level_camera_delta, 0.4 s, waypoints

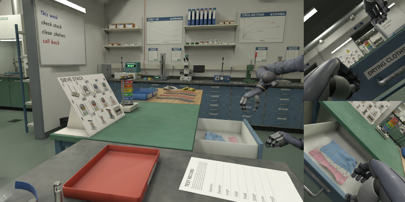R 602 273 1240, 0 100 0, -100 0 5, 41, tips 15 19 124, 21 74 125, 4 74 125, -12 75 121, -27 77 109. L 608 408 1018, -76 59 29, 55 81 -21, 0, tips 15 -42 124, 21 -52 126, 4 -50 125, -12 -51 122, -28 -53 109. Base. Camera 1150, 0 18 98, 100 -1 0

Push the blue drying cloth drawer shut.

R500500500500500500501t500500500m500500500r500500500l500500500 L474535506503498508500t500497499i499503499m500501500r500499500l500499500 B500500500
